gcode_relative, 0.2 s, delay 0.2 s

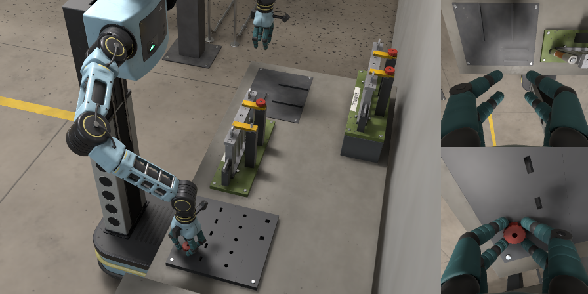R 388 -468 19, 0 0 -100, 94 -34 0, 17, tips 19 -17 131, 19 17 131, -19 18 131, -19 -17 132. L 400 320 264, 0 0 -100, 0 -100 0, 33, tips 19 24 131, 19 -25 131, -19 -24 131, -19 24 131. Base. Camera 779 -1359 1319, -23 70 -68, 95 31 0

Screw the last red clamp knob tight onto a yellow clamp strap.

T1 G91 G1 X0.0 Y0.0 Z0.0 A0.0 B0.0 C0.0 S0.0
T1 M100 (thumb) 0.0 5.0 -3.0
T1 M100 (index) 0.0 -7.3 -3.9
T1 M100 (middle) 0.0 -5.7 -3.0
T1 M100 (ring) 0.0 7.5 -4.0
T2 G91 G1 X0.0 Y0.0 Z0.0 A0.0 B0.0 C0.0 S32.3
